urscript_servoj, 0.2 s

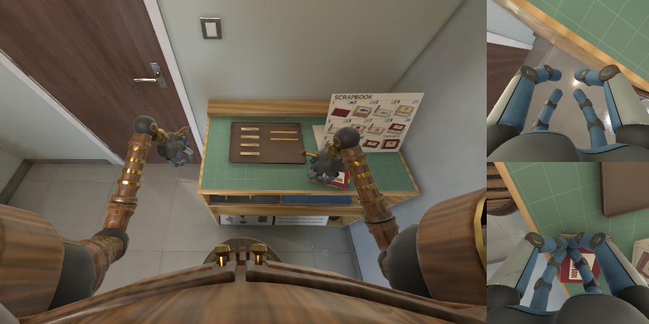R joints 97 31 -100 121 33 -111 81, 480 -363 48, 0 0 -100, 46 -89 0, 8, tips 0 -14 175, 15 -2 176, 1 14 176, -16 0 176. L joints 73 26 -78 106 39 -99 90, 612 281 34, 14 -25 -96, -29 -94 20, 40, tips 0 30 179, 30 0 179, 0 -29 179, -30 0 179. Torso joints 441. Base. Camera 100 -2 849, 50 -1 -87, -3 -100 0
servoj([1.6920, 0.5364, -1.7482, 2.1189, 0.5733, -1.9442, 1.4099]) # right
rq_move(245) # right
set_thumb([0.000, -0.014, 0.175]) # right
set_index([0.015, -0.002, 0.176]) # right
set_middle([0.001, 0.014, 0.176]) # right
set_ring([-0.016, 0.000, 0.176]) # right
servoj([1.2801, 0.4470, -1.3570, 1.8583, 0.6814, -1.7208, 1.5683]) # left
rq_move(203) # left
set_thumb([0.000, 0.030, 0.179]) # left
set_index([0.030, 0.000, 0.179]) # left
set_middle([0.000, -0.029, 0.179]) # left
set_ring([-0.030, 0.000, 0.179]) # left
set_torso([0.441])
set_base([0.000, 0.000, 0.0000])

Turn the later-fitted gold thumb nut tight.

servoj([1.7339, 0.4227, -1.7206, 2.1140, 0.4584, -1.9997, 1.7151]) # right
rq_move(255) # right
set_thumb([0.000, -0.013, 0.175]) # right
set_index([0.008, 0.000, 0.173]) # right
set_middle([0.000, 0.010, 0.173]) # right
set_ring([-0.008, 0.000, 0.173]) # right
servoj([1.2783, 0.4480, -1.3557, 1.8585, 0.6823, -1.7215, 1.5696]) # left
rq_move(202) # left
set_middle([0.000, -0.030, 0.179]) # left
set_torso([0.440])
set_base([0.000, 0.000, -0.0002])
